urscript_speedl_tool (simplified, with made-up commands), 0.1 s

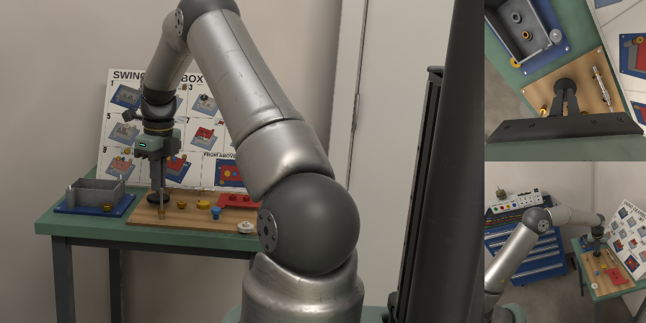R -169 454 1201, -1 100 1, 48 0 88, 7. Base. Camera 502, 1 31 95, 100 -4 0

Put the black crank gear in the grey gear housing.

speedl(in_tool([-0.002, -0.002, -0.073, 0.00, 0.00, 0.00]), a=5)
rq_move(255)
set_base([0.000, 0.000, 0.00])
